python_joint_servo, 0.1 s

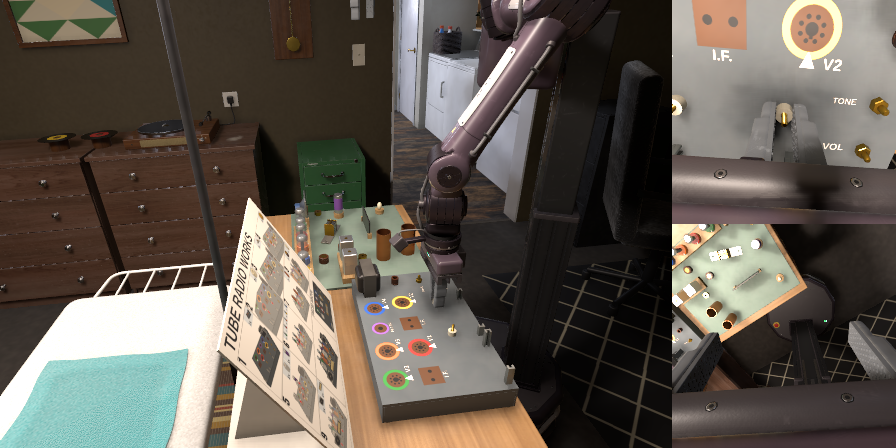R joints 149 -12 -117 70 -78 67 164, 436 87 574, 0 0 -100, 0 -100 0, 110. L joints 70 109 -130 101 -30 -3 106, 129 547 60, 0 0 -100, 47 -88 0, 13. Torso joints 934. Base. Camera 41 1250 595, 35 -81 -46, -93 -38 -5
right.servo_j([2.594, -0.201, -2.049, 1.224, -1.355, 1.167, 2.864])
right.gripper.move(0.110)
left.servo_j([1.216, 1.902, -2.274, 1.769, -0.526, -0.057, 1.848])
left.gripper.move(0.013)
torso.move(0.934)
base.move(0.000, 0.000, 0.000)

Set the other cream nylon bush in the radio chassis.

right.servo_j([2.595, -0.204, -2.051, 1.221, -1.355, 1.170, 2.862])
left.servo_j([1.217, 1.895, -2.281, 1.763, -0.522, -0.055, 1.851])
left.gripper.move(0.028)
